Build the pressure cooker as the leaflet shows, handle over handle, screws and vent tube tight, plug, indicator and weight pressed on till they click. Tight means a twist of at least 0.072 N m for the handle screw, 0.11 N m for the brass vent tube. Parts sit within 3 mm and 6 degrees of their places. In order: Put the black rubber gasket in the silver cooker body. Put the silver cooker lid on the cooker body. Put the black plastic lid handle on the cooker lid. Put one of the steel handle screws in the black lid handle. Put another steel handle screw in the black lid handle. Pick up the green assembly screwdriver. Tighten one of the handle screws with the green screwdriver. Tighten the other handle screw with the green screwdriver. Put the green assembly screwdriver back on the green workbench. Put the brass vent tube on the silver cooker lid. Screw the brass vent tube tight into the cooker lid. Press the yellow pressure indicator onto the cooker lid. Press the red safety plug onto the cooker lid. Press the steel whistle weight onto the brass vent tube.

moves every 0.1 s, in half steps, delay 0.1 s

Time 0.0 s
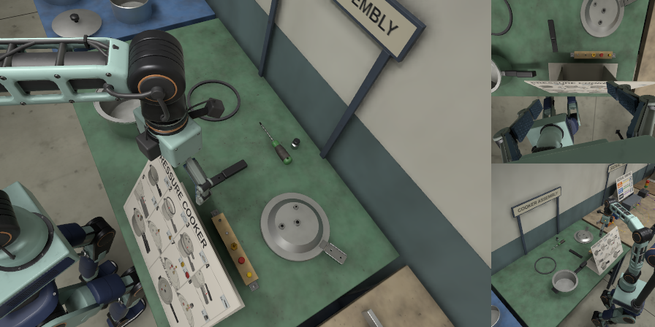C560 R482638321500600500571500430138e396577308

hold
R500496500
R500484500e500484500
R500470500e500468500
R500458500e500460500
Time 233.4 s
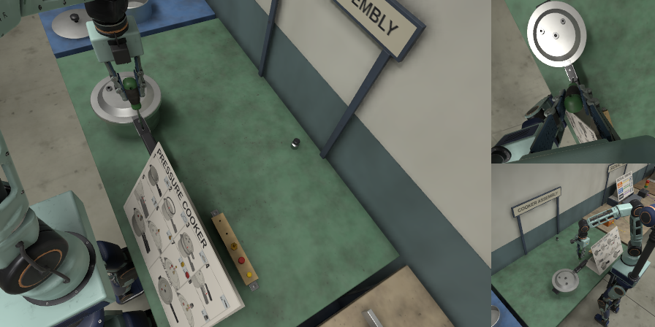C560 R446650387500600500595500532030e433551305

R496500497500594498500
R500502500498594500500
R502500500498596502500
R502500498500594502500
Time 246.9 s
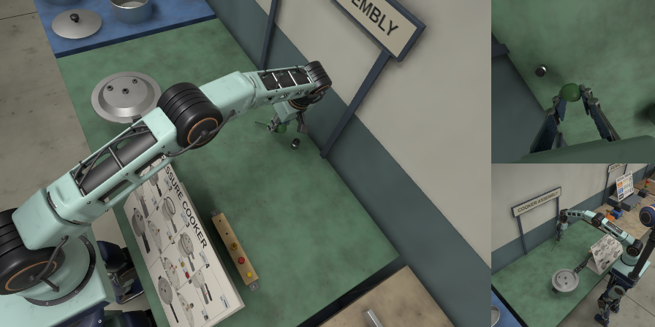C560 R550698400489597520412500452031e489609336

R517550469486500491500
R516550473486498491500
R512550482485500493500
R509544488487500493500
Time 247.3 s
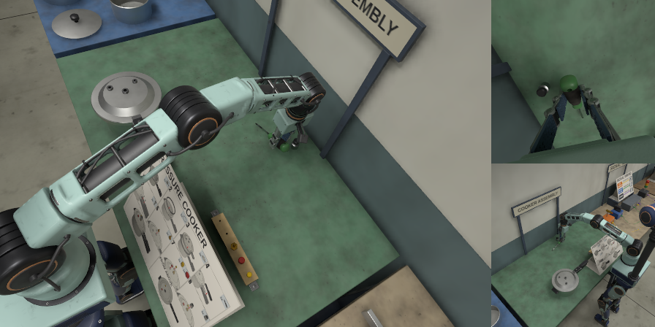C560 R553708394494599511413500451031e489613338

R504538489491500494500
R504534493491500494500
R501530494491500494500
R503524495
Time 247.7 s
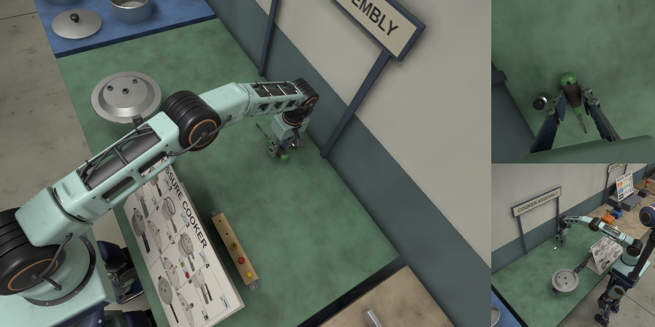C560 R555717392499600502413500452031e488620341

R501516494496500497500
R503508497
hold
hold
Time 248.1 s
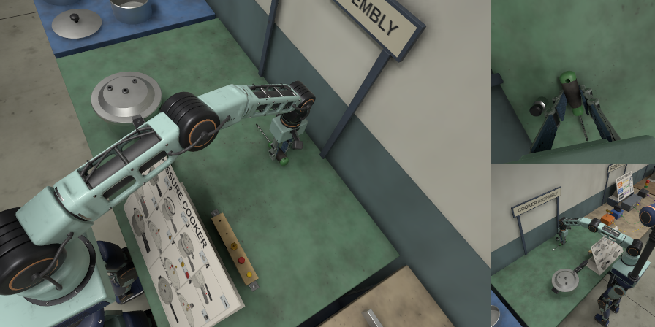C560 R555720391500600500413500452031e488622342

hold
R498502500
R498504500
R500506500
R500506500
R500500502
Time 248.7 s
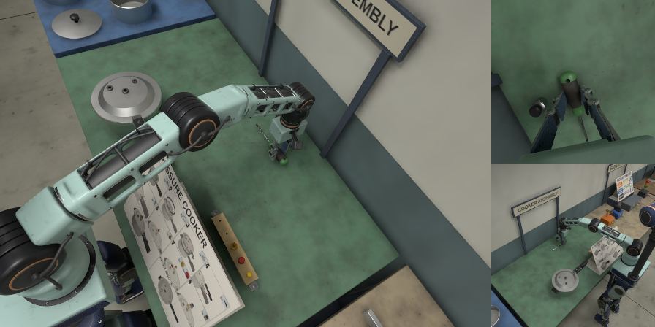C560 R555721391500600500412500452031e488622342

hold
hold
hold
hold
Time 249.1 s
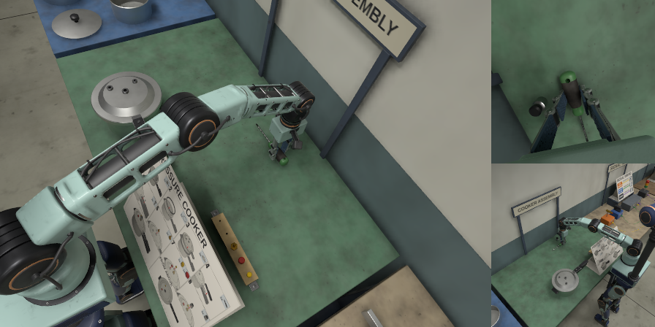C560 R555720391500600500412500452031e488622343

hold
R500500500500500500521
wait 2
R500500500498500500500
hold
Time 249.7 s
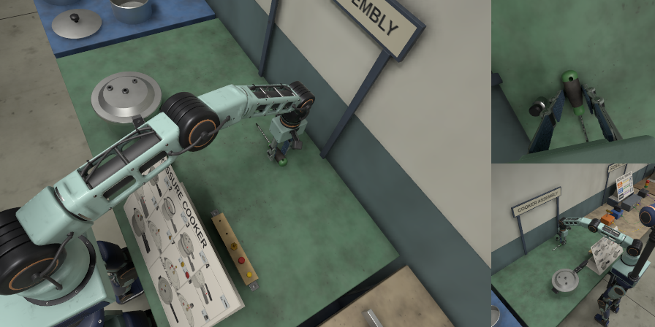C560 R555720391500600500412500452050e488622343

hold
hold
hold
R500494500
R500486498
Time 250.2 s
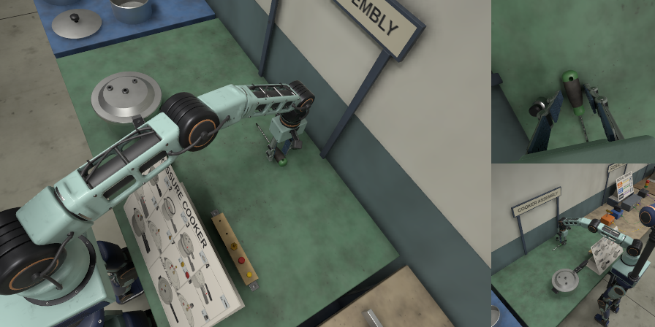C560 R555720391500600499412500452052e488622343

R497472493500498500500
R495460485500496500488
R485450466500494500500
R473450443500490502500
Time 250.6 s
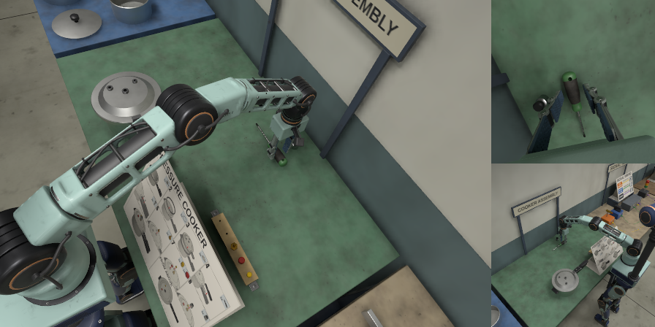C560 R554714389501600499414500450044e487616342

R464454421500484500500
R457464403500482500500
R451478392500480502500
R452490390497480504500
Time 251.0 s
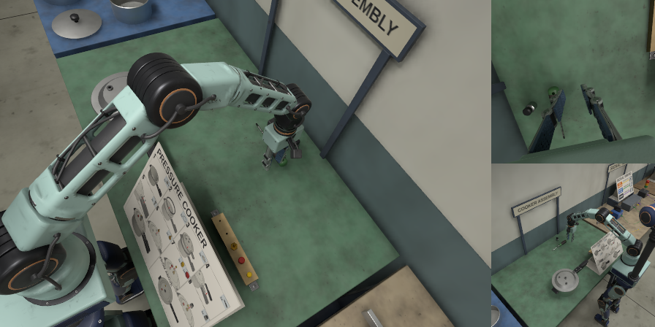C560 R546705370501600500420501440040e481592334

R450498389498480502500
R448500387498480502500
R448498387500480502500
R448500387499478504500
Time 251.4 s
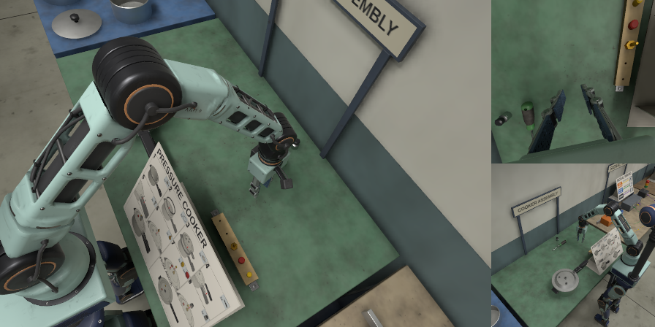C560 R536704349501600500429501429040e476577322

R448504387497478503500
R451508392498480502500
R454512398500482502500
R459514412500484502500
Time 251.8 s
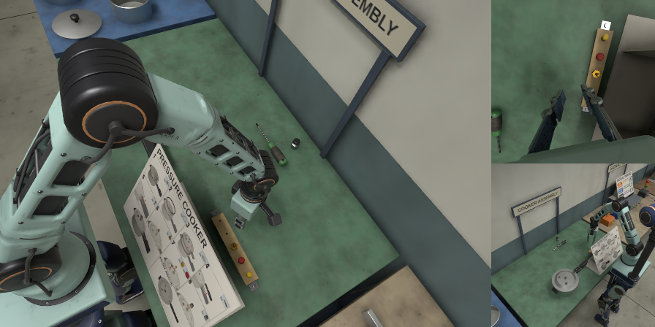C560 R524705322501600500443501418040e472567308

R470512437498488502500
R482508461498492502500
R492504482
hold
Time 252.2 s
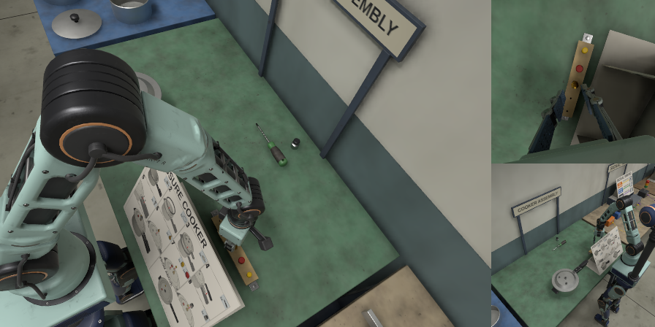C560 R518708310500600500450500413040e471564300

hold
hold
hold
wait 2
R500506498500502500490
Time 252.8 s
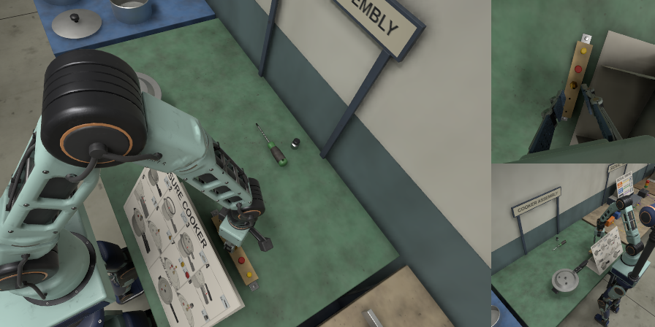C560 R518708309500600499450500413040e471564300

R500516498
R501526496500502500500
R503534497500504498500
R500532498
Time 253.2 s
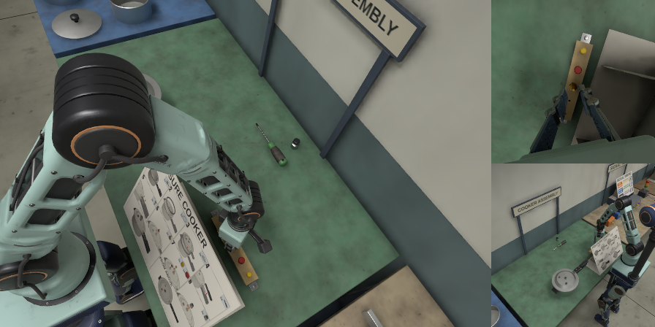C560 R518711309500600499449499414030e474566301

R500526500
R500518500500500500500
R500512500
hold
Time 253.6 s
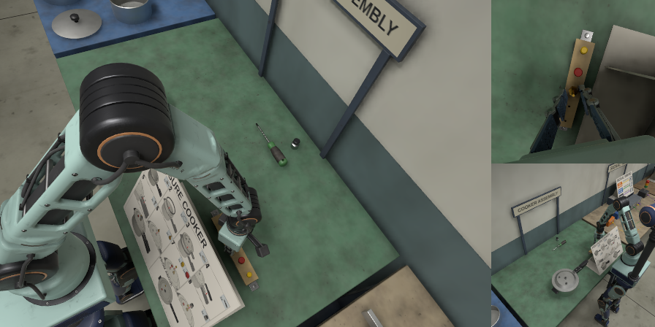C560 R518717309501600500448500415030e478570302

hold
hold
R500500500500500500470
hold
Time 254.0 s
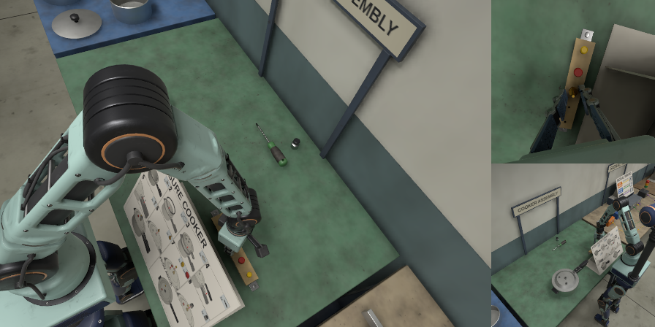C560 R518718309501600500448500415030e478570302

hold
hold
hold
hold
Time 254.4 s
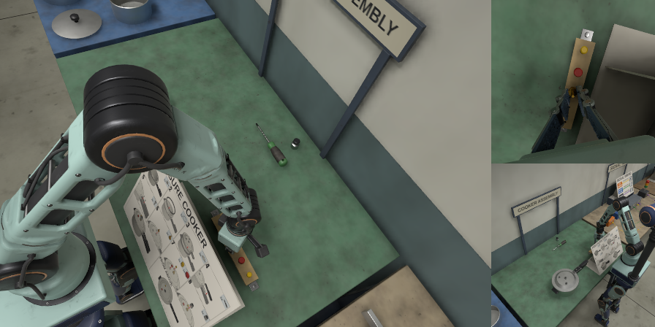C560 R518718309500600500448500415018e478570302

hold
hold
R500494500
R500486500
R500472502500498500500
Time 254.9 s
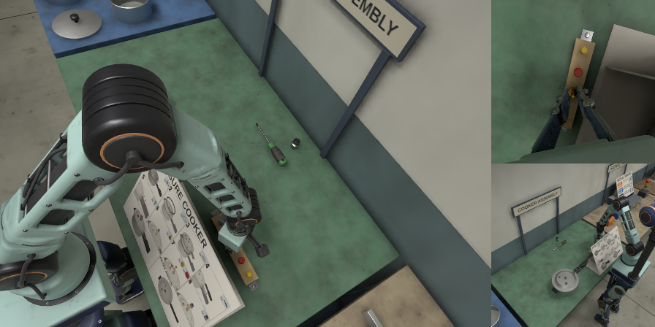C560 R518717309501600500448500415018e478570302

R500464508500494500500
R502458529500478500500
R501456555500460502500
R497458581500440502500
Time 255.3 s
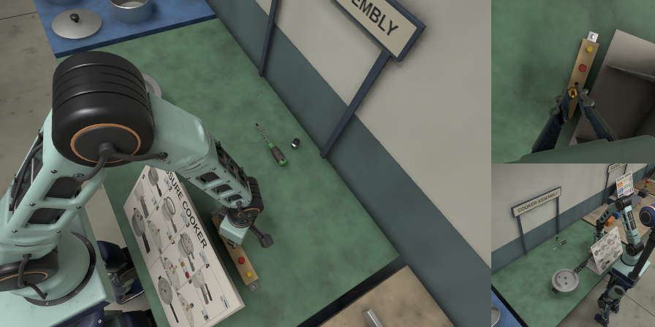C560 R518709313501600500458500409018e473566301

R495462601500424502500
R492470607500418500500
R488474606502416500500
R482476603502416502500
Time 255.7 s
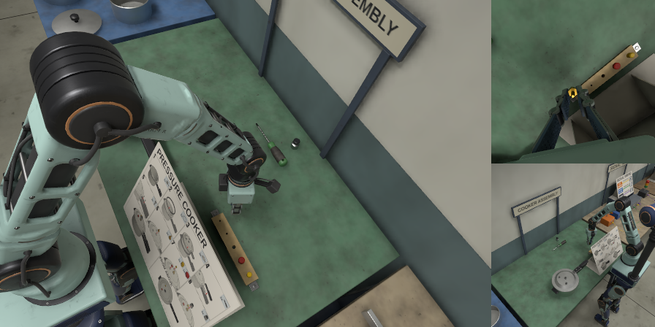C560 R517701335501600499515499401018e469564306

R479478598502416500500
R473480597502414500500
R470478594502414500500
R467478589502414500500
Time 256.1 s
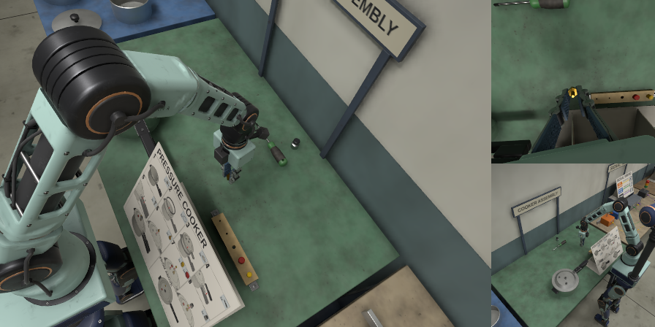C560 R512696356500600499572499430018e469565310

R463478586502414502500
R458478581502414502500e511512515
R452478580502412500500e509512514
R450478573502414500500
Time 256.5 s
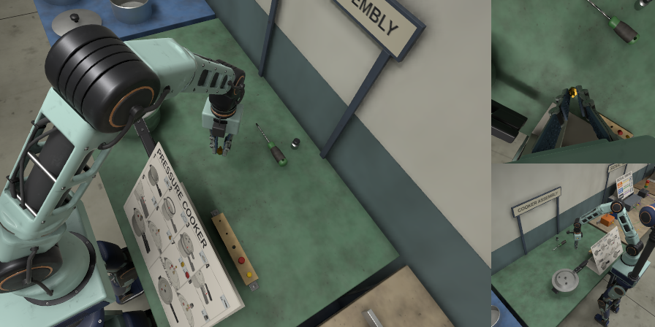C560 R503691375500600499599500490018e470568314

R444478570502416500500
R441478567502414502500
R437478564500414502500
R432478561502412500500
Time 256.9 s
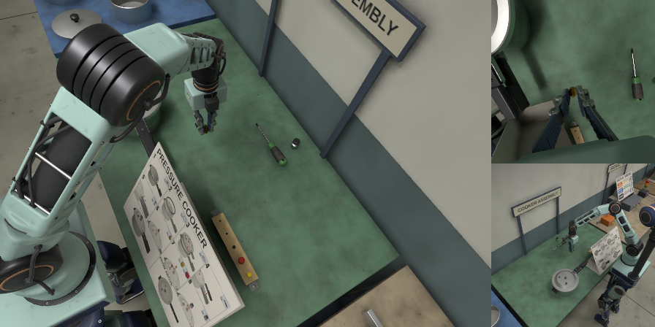C560 R491686390499600499585501552018e471570318

R428478558502412500500
R423478553502414502500
R420478551502416502500
R414478547502414502500
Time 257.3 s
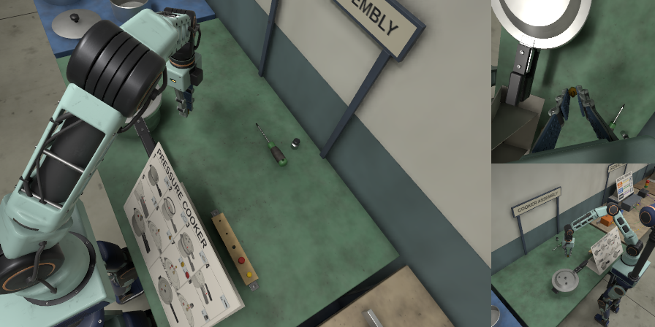C560 R475681403499600499535501594018e470573324

R411478543502414500500
R408480538502414500500
R403482535502414502500
R399488532500414502500
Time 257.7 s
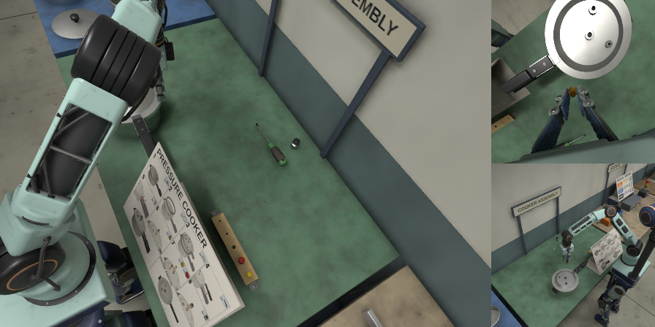C560 R455676412500600499470501595018e468576330

R398498528500416502500
R397506523502420502500
R406510519502428502500e486528538
R432508512502448500500
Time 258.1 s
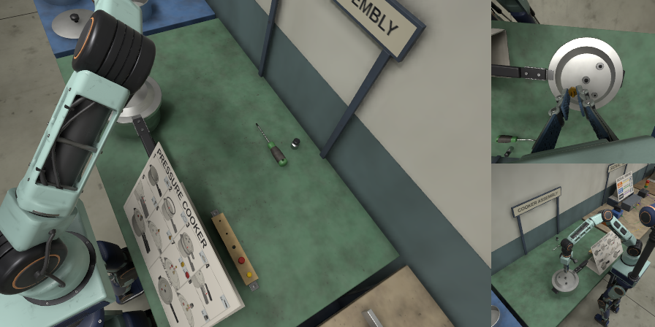C560 R433676418500600498420501560018e463581339

R458506507502466500500
R481504502502484502500
R494502501
R500500500
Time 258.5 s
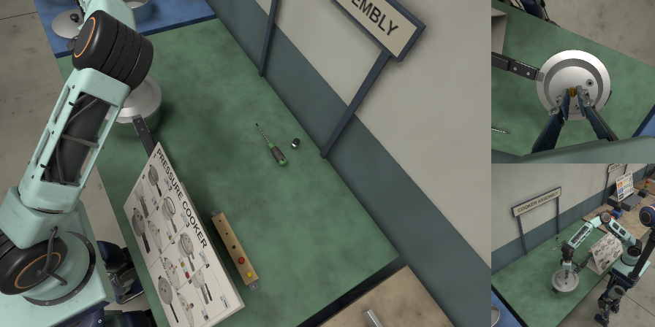C560 R425677419500600499409500541018e461584344

hold
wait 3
R503504505
R507508508
R508512510
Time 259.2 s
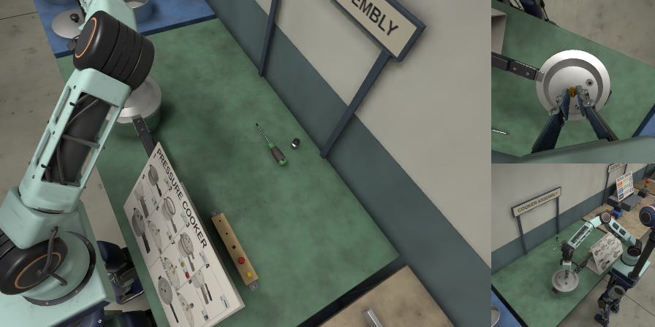C560 R425677420499600499409500541018e462585344

R510514512
R508512510
R505508507
R502504502
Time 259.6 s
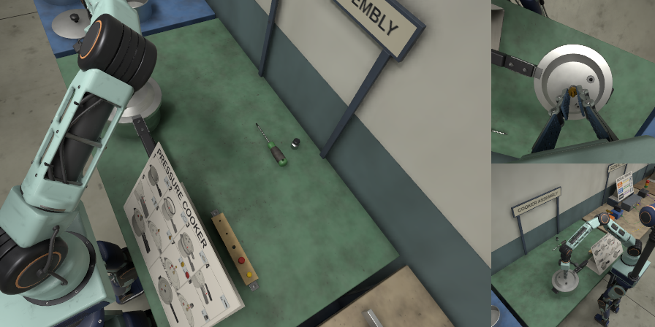C560 R427680422499600499409500542018e462587346

hold
hold
hold
R500500500
R500504500
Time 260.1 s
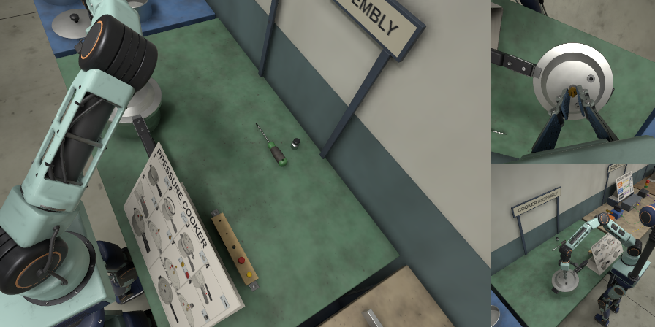C560 R427681422499600499409500542018e462587346

R500506500
R500506500
R500504500
hold
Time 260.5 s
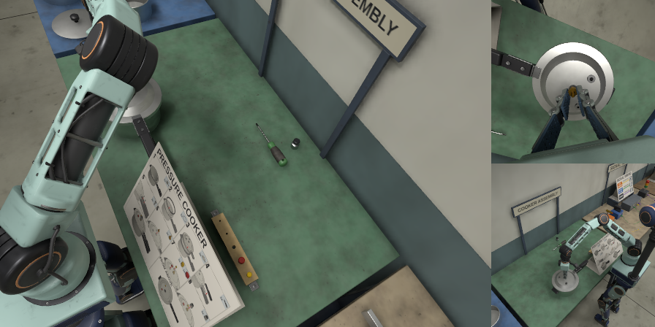C560 R427682422499600499409500542018e462588346

hold
hold
R500500500500500500510
R500500500500500500506
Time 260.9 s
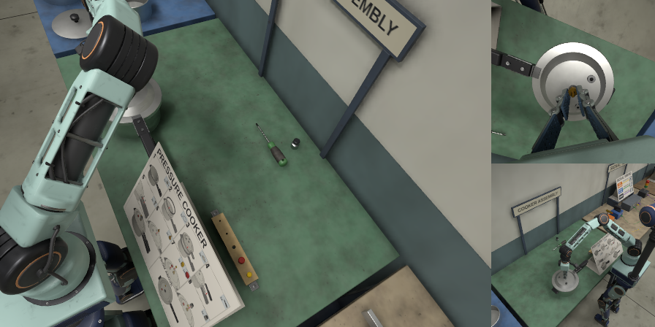C560 R427682422499600499409500542018e462588346

hold
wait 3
R498500498500500498500
R498500498500500498476
hold
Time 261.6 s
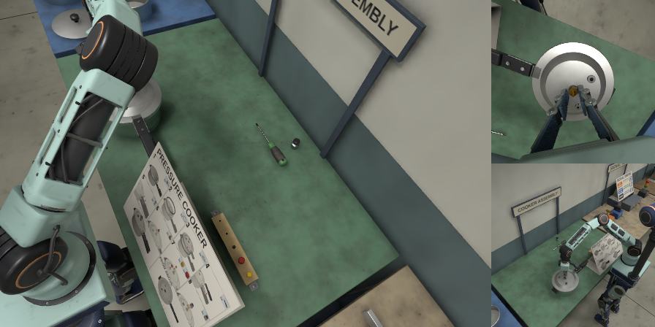C560 R427682422500600499409500542024e462588346

hold
hold
hold
hold
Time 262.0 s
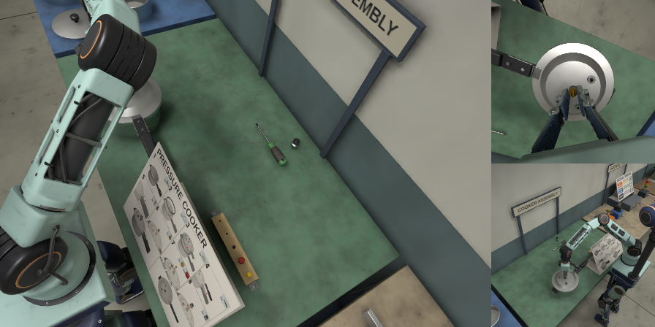C560 R427682422500600499409500542018e462588346

R502500500502508500500
R502502500500548500500
R502502500500592500500
R500502500500614498500
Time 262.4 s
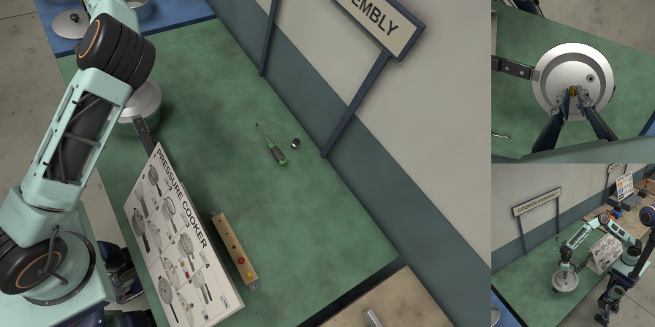C560 R427682422500600500416500555018e461586346

R502502500498616498500
R502502500498614500500e474484499
R502504500498614498500
R502504500498614498500
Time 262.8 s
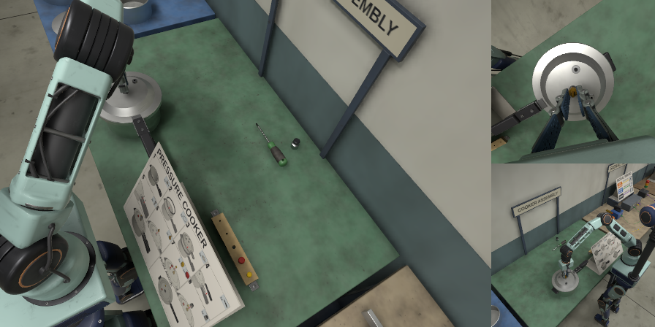C560 R427682422499600500476500597018e455581345

R502504500498616500500
R502504500498616500500
R503504503496614499500
R503504503496616499500
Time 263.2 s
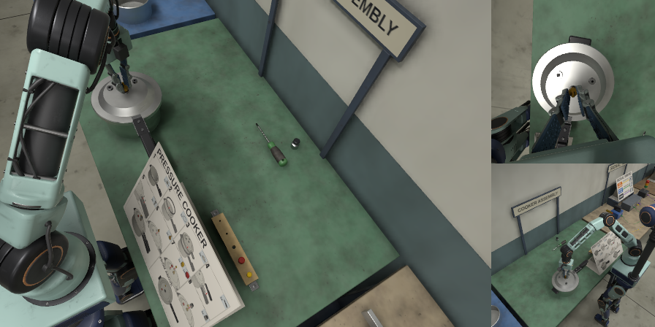C560 R427682422499600501567500574018e447577344

R503504503498618498500
R504504501500616498500e471490500
R503504503498616498500
R504504503498616498500
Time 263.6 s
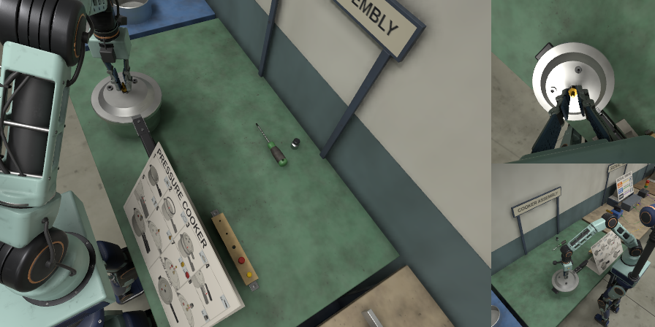C560 R427682422499600500600501496018e441575344

R506504501498616498500
R506504501498616498500
R506504501498616498500
R504504501498616498500
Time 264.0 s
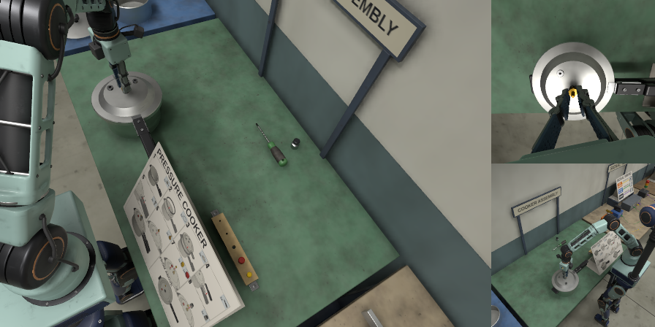C560 R427682422499600500561501421018e434573344

R504504501498614498500
R504504501498614498500
R504504499498616498500
R504502499498616498500
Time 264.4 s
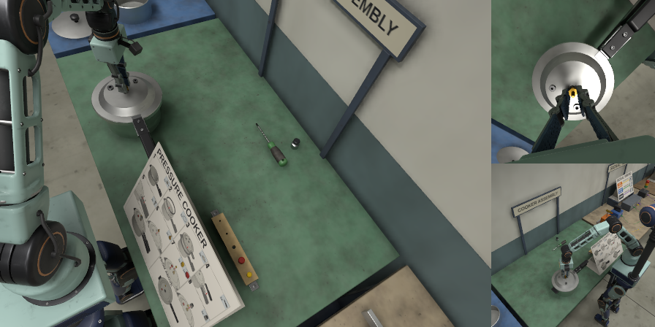C560 R427682422499600501490501401018e427572344

R504502501497608497500
R504502501497568497500
R504500499498524500511
hold
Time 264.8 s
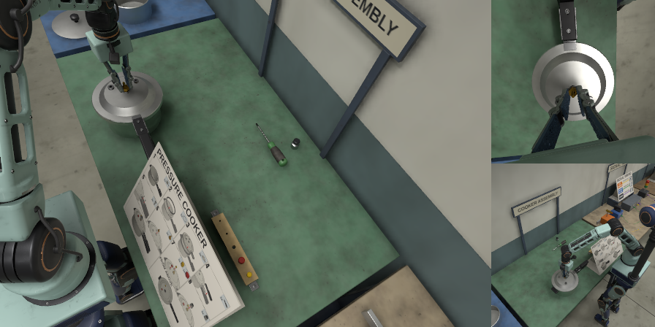C560 R427682422500600500419500441018e421573345

hold
hold
R496502499500490498500
R498500500500450500500e518498500
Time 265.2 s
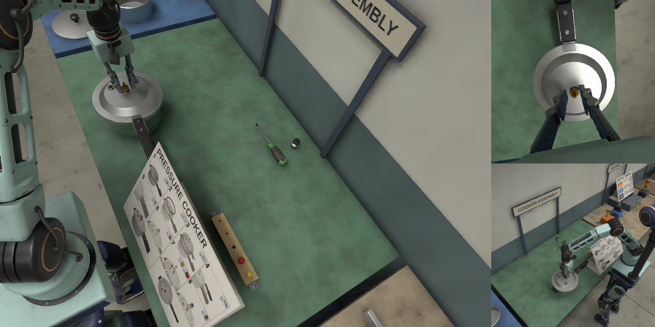C560 R427682422500600500418500442029e421573345

R498500500500408500500
R502500500500388500500
R500500500500384502500
R500500500500386502500
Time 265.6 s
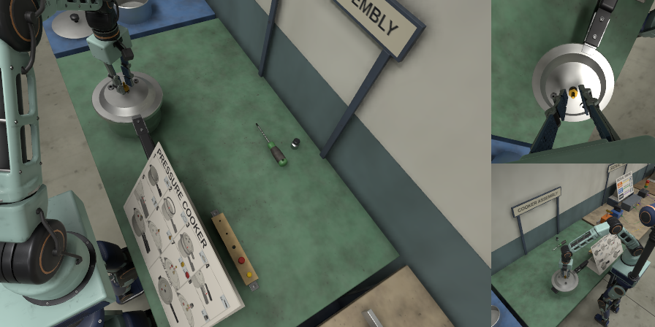C560 R427682422501600500464500407029e425572345

R500500500500386502500
R498500500500386500500
R498500500502386500500
R498502500500384502500
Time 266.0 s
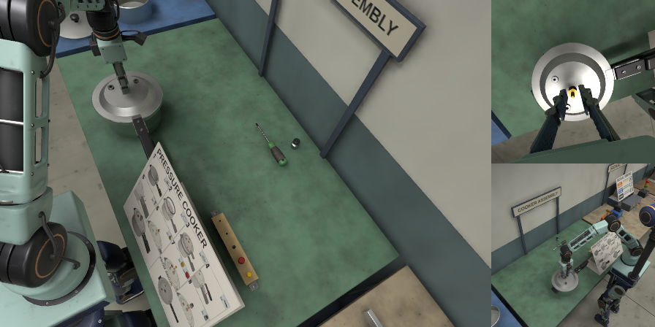C560 R427682422500600500547500412029e432573344

R500500500500384502500
R500500500500384502500
R500500500500386500500
R500500500502386500500
